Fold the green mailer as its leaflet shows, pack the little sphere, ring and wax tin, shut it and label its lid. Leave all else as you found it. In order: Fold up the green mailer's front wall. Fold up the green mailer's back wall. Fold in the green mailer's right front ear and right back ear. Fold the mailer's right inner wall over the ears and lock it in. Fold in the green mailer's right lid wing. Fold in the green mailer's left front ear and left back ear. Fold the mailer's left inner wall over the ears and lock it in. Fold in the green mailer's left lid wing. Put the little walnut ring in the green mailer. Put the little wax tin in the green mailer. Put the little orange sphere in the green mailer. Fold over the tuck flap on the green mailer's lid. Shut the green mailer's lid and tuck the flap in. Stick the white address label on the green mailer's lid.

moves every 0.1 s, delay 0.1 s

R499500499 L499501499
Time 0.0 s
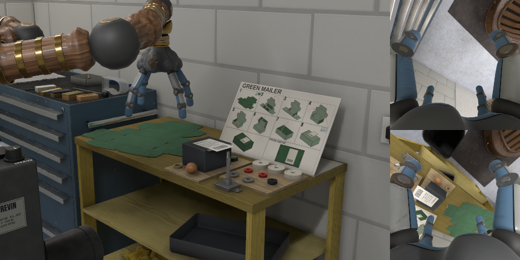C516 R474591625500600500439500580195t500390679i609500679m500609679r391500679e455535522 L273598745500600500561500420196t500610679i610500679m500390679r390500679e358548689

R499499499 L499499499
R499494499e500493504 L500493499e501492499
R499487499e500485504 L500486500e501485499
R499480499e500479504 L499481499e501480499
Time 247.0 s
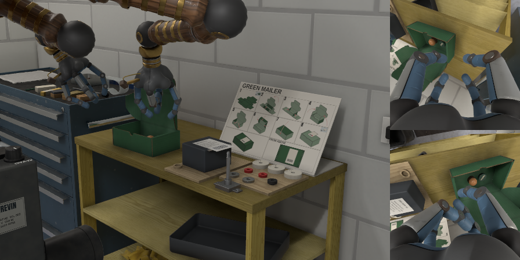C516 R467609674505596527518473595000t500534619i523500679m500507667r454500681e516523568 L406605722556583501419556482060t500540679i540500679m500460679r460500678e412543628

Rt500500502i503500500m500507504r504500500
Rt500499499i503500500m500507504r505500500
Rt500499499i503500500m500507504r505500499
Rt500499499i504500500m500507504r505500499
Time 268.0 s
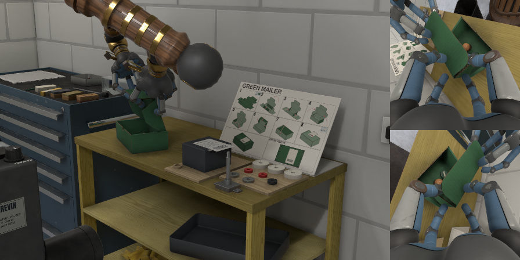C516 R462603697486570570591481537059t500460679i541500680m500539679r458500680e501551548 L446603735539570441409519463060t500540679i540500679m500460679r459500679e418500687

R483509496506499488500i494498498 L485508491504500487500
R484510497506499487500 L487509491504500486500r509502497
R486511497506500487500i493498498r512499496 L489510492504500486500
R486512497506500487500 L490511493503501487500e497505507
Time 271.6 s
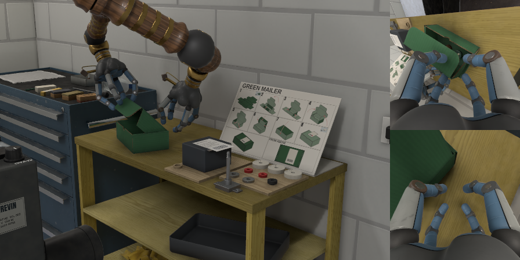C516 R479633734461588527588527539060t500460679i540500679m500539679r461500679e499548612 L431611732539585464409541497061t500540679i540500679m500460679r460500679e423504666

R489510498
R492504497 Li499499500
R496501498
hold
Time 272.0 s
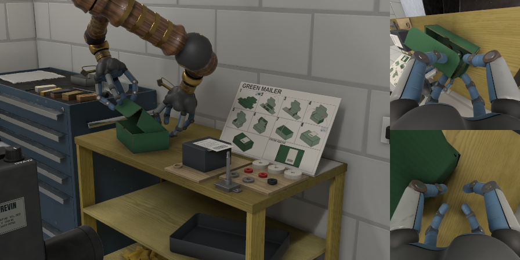C516 R475637734462588528588526539060t500460679i540500679m500539679r461500679e497550613 L431611732539585464409541497061t500540679i539501679m500460679r460500679e423504666

Li500499500m500502500
hold
L498503499504499498500
Rt500500501 L497505498509497495500e502498487
L496506497512496493500i499499500e503497480
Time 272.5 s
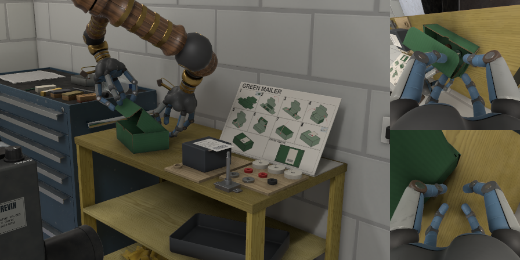C516 R475637734462588528588526539060t500460678i540500679m500539679r461500679e497550613 L431612732541585468410543498061t500540679i540500679m500460679r460500679e423504665

L496506498513495493500e503498478
L497506497513494494500
L497505497513493494500i500499500
L497505497514493495500
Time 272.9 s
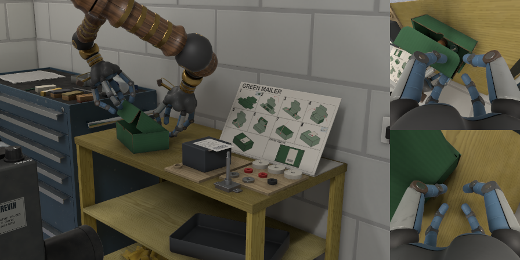C516 R475637734462588528588526539059t500461679i540500679m500539679r461500679e497551613 L430614731551585487414552500060t500540679i539500679m500461679r460500679e424504656

Rt500499500 L496506497514492497500
L497506496514492497500e499501466
L497506496513492495500
R498501500t500499500 L496508496512491494500
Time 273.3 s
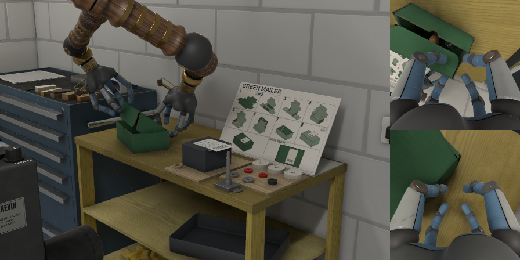C516 R476637734462588528588526539059t500461679i540500679m500539679r461500679e497551613 L429615731556582510418557501060t500540679i539499678m500461679r460500679e424506642

L495510496511490493500i501500500
Rt500498500 L496508497508493494500
L498504499504497497500i501500501
L499502500
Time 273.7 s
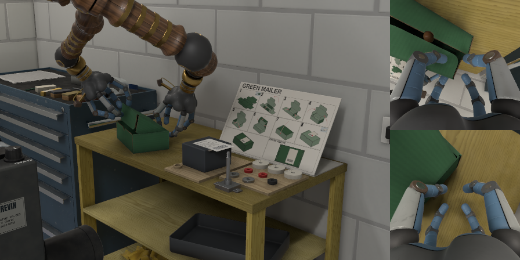C516 R475637734462588528588526539059t500461679i540500679m500539679r461500679e497550613 L428618730561575526423563501061t500540679i539500678m499460679r460500679e422511632

L499501500500499499500
Li501499501m501501499
hold
Rt500498501 L499504500501498499500
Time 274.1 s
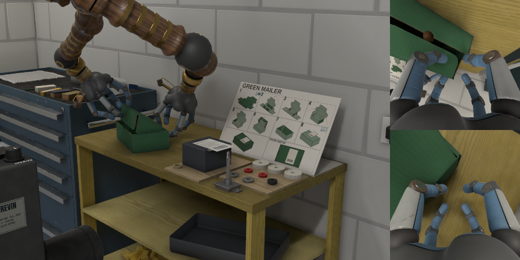C516 R476637734462588528588526539059t500461678i540500679m500539679r461500679e497550613 L428618730562574526423564500061t500540679i539501679m500460679r460500679e422512631

L498507499502496498500i502499501e499501497
L497509499503497498500e498506494
Rt500497501 L496509499503499499500i502498501e496513490
L496509499502501500500e495516489
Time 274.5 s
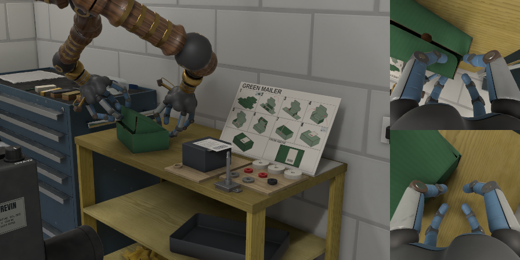C516 R475637734462588528588526539059t500461679i540500679m500539679r461500679e497550613 L427620730562572530424566499061t500540679i540501679m500460678r460500679e421514630

L495508499500502502500e495515492
L495507499498502503500e498508499
L496506499495502504500m500502500
Rt500498500 L497505500492502505500
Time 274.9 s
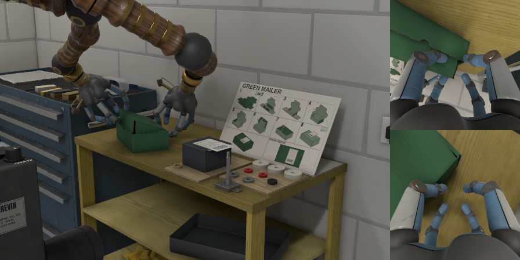C516 R475637734462588528588526539060t500460679i540500679m500539679r461500679e497550613 L425623729561575527422563501061t500540679i540501679m500459679r460500679e419520627

L497504500491502506500
L496506499493501505500i500499500
L496508498496499504500i499501499
L495511497498498503500
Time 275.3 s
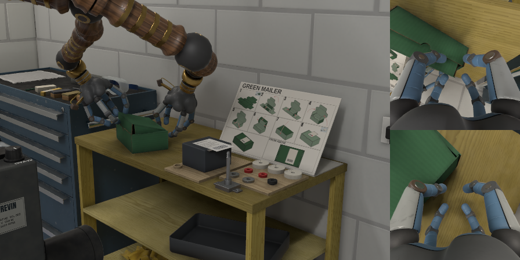C516 R475637734462588528588526539061t500459679i540500679m500539679r461500679e497550613 L424625728556581518418557496060t500540679i541499680m500460679r460500679e421518632

Rt500500501 L496513497e500501503
Rt500501500 L496514498m501502500
L497513499
L497510499m501502500
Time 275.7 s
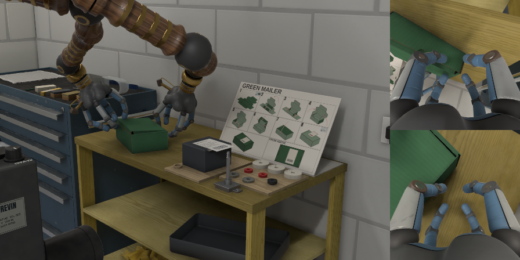C516 R475637734462588528588526539061t500459679i540500679m500539679r461500679e497550613 L423630728554582518417556494061t500540679i540500679m500460679r460500679e421520633

Rt500501500
hold
L499501500
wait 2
R503499502t500504500i497500500m500497500r503500500 L497495499
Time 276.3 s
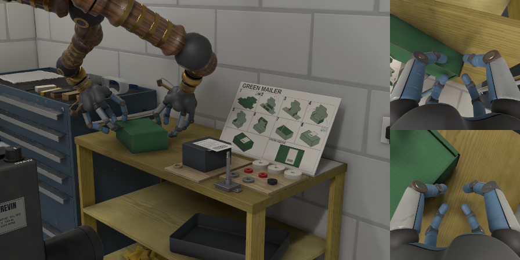C516 R475637734462588528588526539060t500460679i540500679m500539679r461500679e497550613 L423632727554582518417556494061t500540679i540500679m500460679r460500679e420521633

R508496504t500509500i491500500m500491500r509500500 L495489499
R509493503t500502499i497500499m500497499r503500499 L495485500m500500499e504485503
R507490500t500507497i490500496m500490496r511500496 L495483501m500499500e504485503
R506481496t500504500i497500500m500497500r504500500 L497480504e504485503
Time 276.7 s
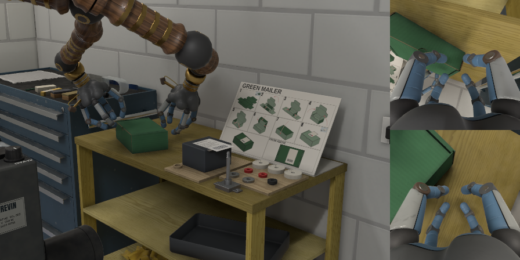C516 R479635735462588528588526539049t500466679i534500678m500534678r466500678e497549614 L422627727554582518417555494059t500540679i540500679m500462678r460500679e421519633

R506473492t500503501 L498478506e504484504
R506471489t500502501i500500502m500500502r501500502 L499480506
R505471489i498500499m500498499r502500499e511485490 L500484506
R505471490t500508497i489500495m500489495r511500495e511484491 L500486506
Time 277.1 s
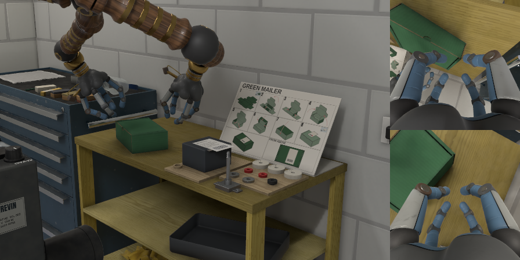C516 R482624732463588528589525539041t500470679i531500679m500531679r471500679e502545609 L421618730554583518417555494060t500540679i540500679m500461679r460500679e422513633

R505472490t500501500i499500500m500499500r501500500e510486491 L501486507
R508473485500501501500t500504498i493500498m500493498r507500498e511488485 L503487507500501500500
R511474478t500497502i504500503m500504503r495500503 L505488508
R514479471500501502500i502500502 L507490507499501501500
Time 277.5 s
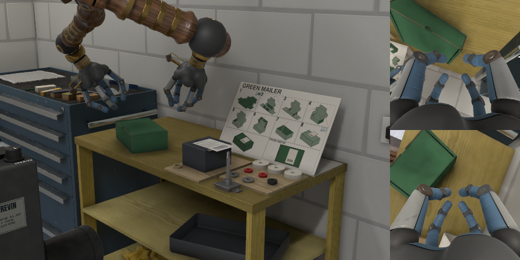C516 R486611726463588529589525538031t500474677i525500677m500525677r477500677e507539603 L423612733554583517417555494060t500540679i540500679m500461679r460500679e423509635

R515485467501501503500 L508493506498501502500
R517489463502502505500e504503462 L509494506497502502500
R518491460503502506500e502505457 L509495506496503503500
R519492456504502507500e499509454 L509495507495503504500
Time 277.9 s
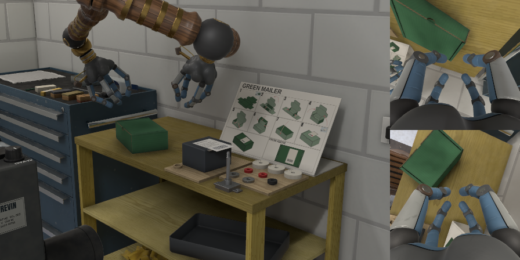C516 R493604711459585533589529536037t500472679i528500679m500528679r472500679e510539587 L427608736551585513415552494060t500540679i540500679m500461679r460500679e424506638

R518493455504503508500e496511454 L510496506494503505500e502487516
R515494461503503508500e494509463 L509496505495503505500e502488515
R511496470503502506500e494507474 L506498504496502504500
R510497474502502505500 L504499503496502503500
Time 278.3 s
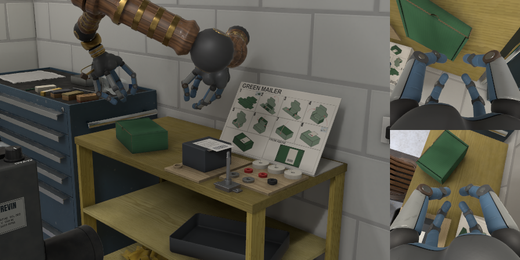C516 R501601693452578540587536534037t500472679i528500679m500528679r472500679e508544566 L431606738545589504411545494060t500540679i540500679m500461679r460500679e424501644

R510498474502502505500 L505499503496502503500
R510498474502502505500 L506499503495502504500
R510498474502501506500 L507499502495503504500
R510498473503501506500e494504482 L507498502495503504500
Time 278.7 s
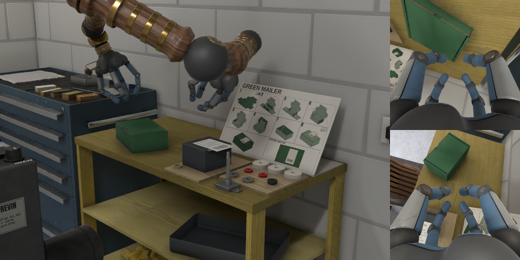C516 R506600682447573544585541533037t500472679i528500679m500528679r472500679e504548555 L434606739540591496409540494060t500540679i540500679m500461679r460500679e425500648

R510499473503502505500 L507498502495502504500
R510499473502502505500 L507499502495502504500
R509498474502502505500 L507500502495503504500
R509499475503502505500 L507500502494503504500e499497517
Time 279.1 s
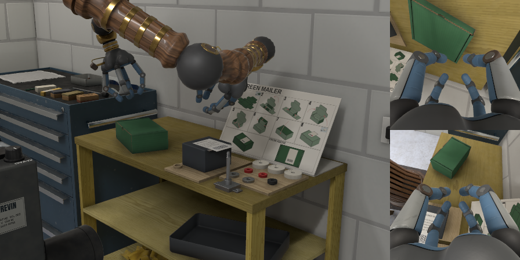C516 R511598670443566549582547532037t500472679i528500679m500528679r472500679e500551546 L438605739534593488406533495060t500540679i540500679m500461679r460500679e425499652

R510499473503502505500 L508499502493503505500e499496518
R514500464503503507500 L513500502491505507500e498501523
R517500456504503509500 L517500502490506509500e497505527
R520501452505504509500 L516499501491505508500e496504525
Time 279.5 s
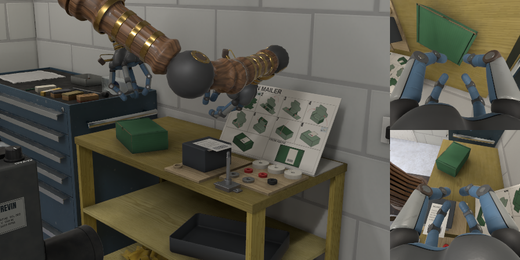C516 R517598657439558555579553531037t500472679i528500679m500528679r472499679e495554537 L443605740523594475403524498060t500540679i540500679m500461679r460500679e424499660

R519504454504504508500 L510500500493503506500e497504521
R516508462504502507500e495504492 L503501500496502503500
R512511470503501506500e498502498
R511511474502502505500e499499501 L499499501
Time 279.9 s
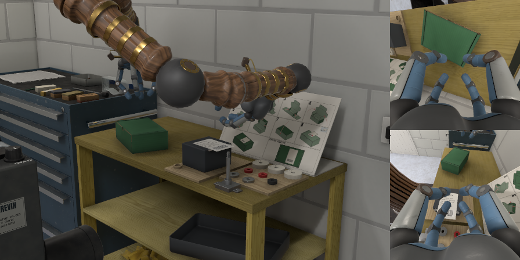C516 R525600639436546562574559532037t500472679i528500679m500528679r472500679e489557529 L447605740514593465401515501060t500540679i540500679m500461679r460500679e423501668

R510514473502502505500e499502502
R513520468503502506500e500503505
R515526465503503507500e503503509
R510528475502502505500e504503512
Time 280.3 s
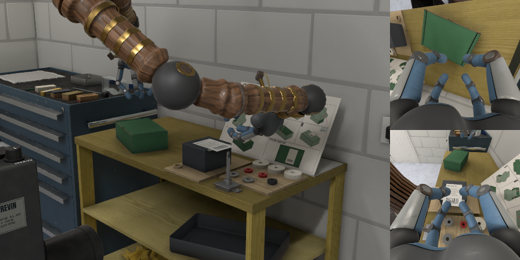C516 R531607625435538566569565532037t500472679i528500679m500528679r472500679e487559529 L447605740515593465401516500060t500540679i540500679m500461679r460500679e423501669

R503526489501500502500e504502513
R497524499
R495521503
R496513503
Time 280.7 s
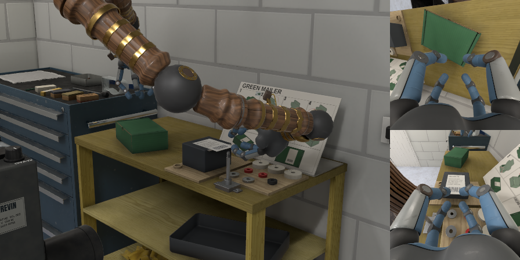C516 R533618621434534567567567532037t500472679i528500679m500528679r472500679e487561533 L447605740515593466401516500060t500540679i540500679m500461679r460500679e423501669

hold
hold
hold
R498500500
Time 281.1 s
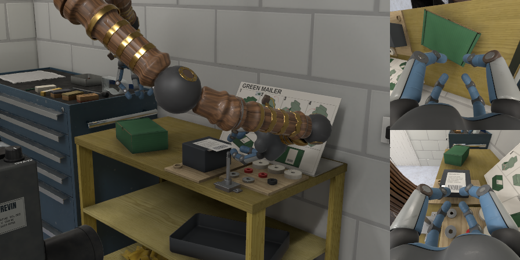C516 R532620621434534567567566532037t500472679i528500679m500528679r472500679e487562535 L447605740515593466401516500060t500540679i540500679m500461679r460500679e423501669

hold
hold
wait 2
R495506504
R492513507
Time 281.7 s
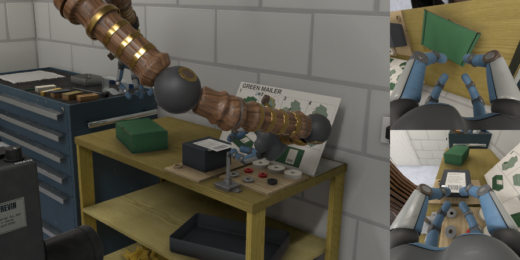C516 R532620622434534567568566532037t500472679i528500679m500528679r472500679e487562535 L447605740515593466401516500060t500540679i540500679m500461679r460500679e423501669

R490514509
R489510509
R488506510
R489503510
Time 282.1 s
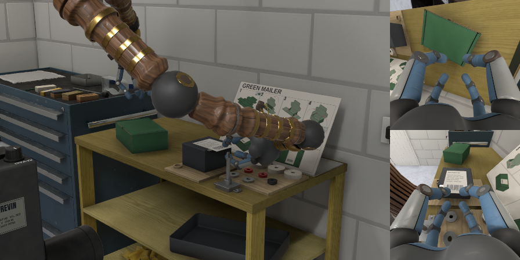C516 R528626626434534567567567532037t500472679i528500679m500528679r472500679e486565537 L447605740515593466401516500060t500540679i540500679m500461679r460500679e423501669

R489502509e498501499
R489501509
R491500508
R491499507
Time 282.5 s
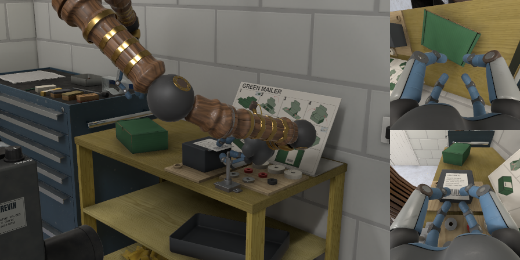C516 R524626630434534567568566532037t500472679i528500679m500528679r472500679e483567536 L447605740515593466401516500060t500540679i540500679m500461679r460500679e423501669

R494500504
hold
hold
hold
hold
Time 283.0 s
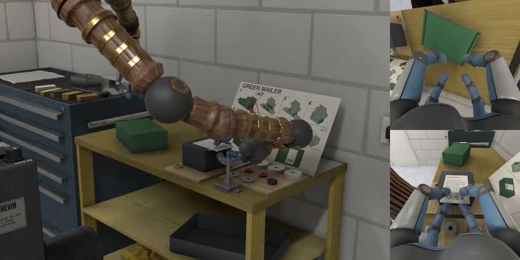C516 R523626631434534567567566532037t500472679i528500679m500528679r472500679e482568536 L447605740515593466401516500060t500540679i540500679m500461679r460500679e423501669

hold
hold
hold
R499500499
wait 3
Rt500505500i495500500m500495500r505500500
hold
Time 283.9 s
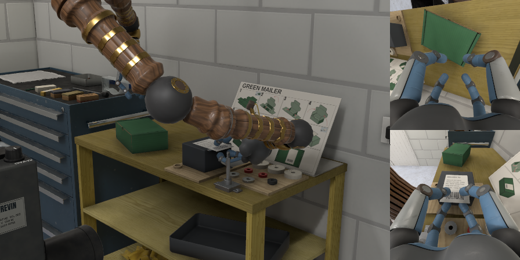C516 R523626631434534567567566532037t500472679i528500679m500528679r472500679e482568536 L447605740515593466401516500060t500540679i540500679m500461679r460500679e423501669

Rt500506500i495500500m500495500r506500500
Rt500505500i495500500m500495500r506500500
Rt500505500i495500500m500495500r506500500
Rt500505500i495500500m500495500r506500500
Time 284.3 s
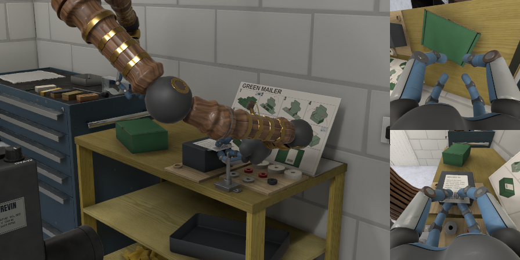C516 R523626631434534567567566532024t500479679i522500679m500522679r479500679e482568536 L447605740515593466401516500060t500540679i540500679m500461679r460500679e423501669

Rt500505500i494500500m500494500r506500500
Rt500505500i494500500m500494500r506500500
Rt500506500i494500500m500494500r506500500
Rt500506499i494500499m500494499r507500499
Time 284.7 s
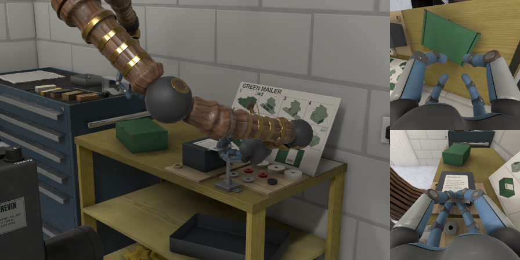C516 R523626631434534567567566532011t500485679i516500679m500516679r485500680e482568536 L447605740515593466401516500060t500540679i540500679m500461679r460500679e423501669

Rt500501499i494500499m500494499r507500499
Rt500502499i498500499m500498499r503500498
Rt500506497i492500496m500492496r509500495
Rt500512494i486501491m500487491r515500490
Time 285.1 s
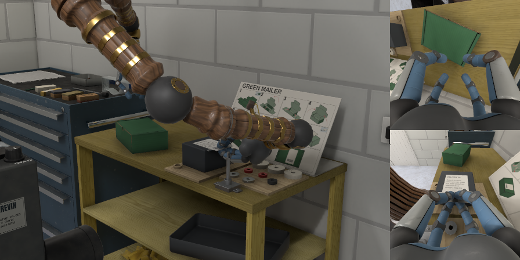C516 R523626631434534567567566532007t500487679i513500680m500513680r488500680e482568536 L447605740515593466401516500060t500540679i540500679m500461679r460500679e423501669

Rt500514492i481500488m500482489r520500488
hold
R499498499m500484490
R500494499
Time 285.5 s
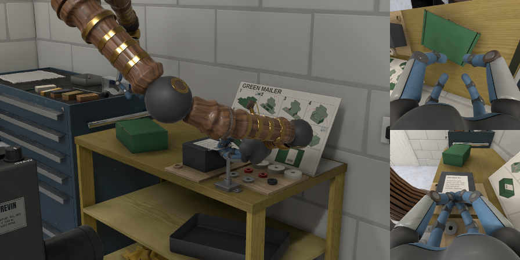C516 R523626631434534567567566532003t500489679i511500679m500511678r490500679e482568536 L447605740515593466401516500060t500540679i540500679m500461679r460500679e423501669

R500489499r518499489
R500485498
R499482498
R498481500e503493494
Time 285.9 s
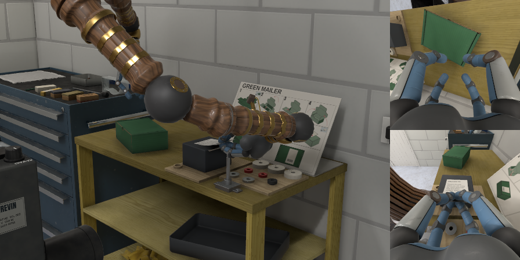C516 R523621631434535567568566532002t500489679i511500678m501511678r490500679e482567534 L447605740515593465401516500060t500540679i540500679m500461679r460500679e423501669

R497479501e503492493
R497475502e503492493
R497471502e502492492
R495469503e502492492
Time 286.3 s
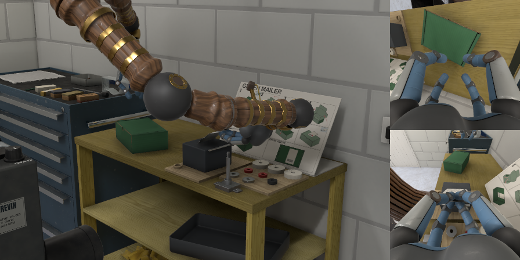C516 R523611632434535567568566532002t500489679i511500678m501511678r490500679e482565530 L447605740515593465401516500060t500540679i540500679m500461679r460500679e423501669

R495475502e502493494
R497488501
hold
hold
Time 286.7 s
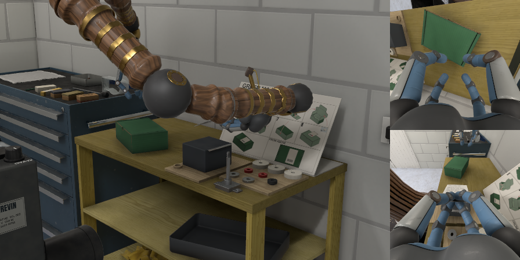C516 R522602632434535567568566532002t500489679i511500678m501511678r490500679e482563527 L447605740515593466401516500060t500540679i540500679m500461679r460500679e423501669

Rm498485491
R493500504501502500500 Lt500494500i495500500m500506500r506500500
R485500512502506501500 L498500499t500489500i489500500m500511500r511500500
R479501518502508501500 Lt500488500i488500500m500512500r512500500
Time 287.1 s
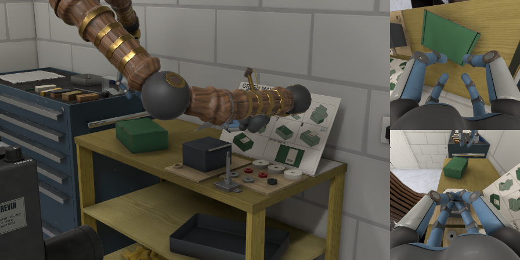C516 R520602634436534569568566531002t500489679i511500678m500511678r490500679e481564526 L447605740515593465401516500055t500537679i538500679m500463679r463500679e423501669

R477501520502508501500e477517494 Lt500488500i488500500m500513500r513500500
R472502524503510501500e470520494 Lt500489500i488500500m500511500r511500500
R465503530504514501500e457528495 Lt500492497i489500495m500512495r512500495
R467500530504513500500e468515488 Lt500498499i498500499m500503499r503500499
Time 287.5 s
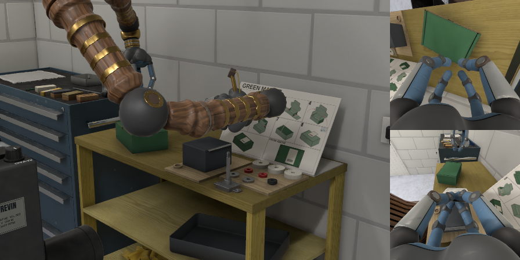C516 R510603645446530579571567523002t500489679i511500678m500511678r490500679e469573523 L447605740515593465401516500025t500522679i523500679m500477679r477500679e423501668

R477499521503509500500e500484475 Lt500497499i496500498m500505498r505500498
R486502511501506501500r517498489e516470473 Lt500488494i483500492m500517491r517500491
R489503507501506501500e513476481 Lt500501501i502500502m500499501r499500501
R489502509501505500500e509482486 Lt500501501i501500501m500500501r499500501
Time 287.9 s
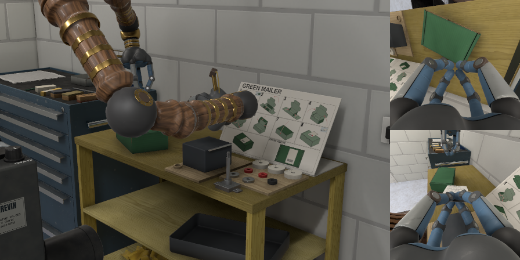C516 R501603654457527586573567516002t500489679i511500678m500511678r490500679e464571515 L447605740515593465401516500006t500514675i513500674m500489674r489500674e423501669

R488501509501505500500e509484489 Lt500500501i500499500m500501500r501500500
R487501510501505500500e508485491 Lt500499500i499500500m499500500r500500501
R480501516502508500500e508483490 Lt500503502i503500503m500495503r495500503
R470502525503513501500e507484490 Lt500504502i505500503
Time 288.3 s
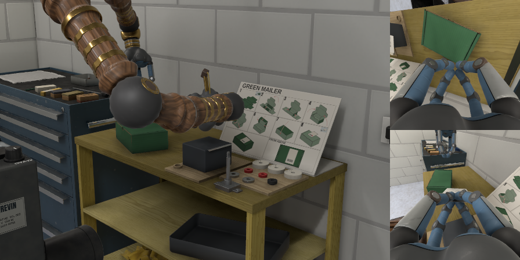C516 R496603659464525590574567511002t500489679i511500678m500511678r490500679e466564510 L447605740515593465401516500010t500516677i515500676m500487676r486500676e423501669

R466503529503516501500e503490493
R466503529503517501500e499499498
R467503527503517501500e495507503 Lm500499500
R468503526503517501500e492514507
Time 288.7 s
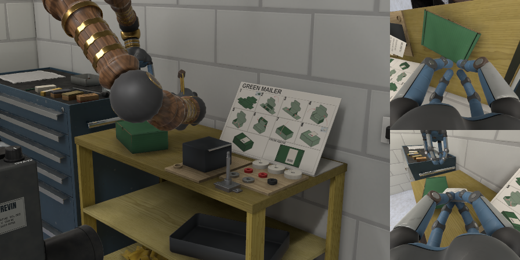C516 R483604671486521597573568496002t500489679i511500678m500511678r490500679e467560507 L447605740515593465401516500019t500519679i520500679m500481679r480500679e423501669

R470503526503518500500
R471503525502518499500
R472503524501518499500
R472503523501518499500e501522530
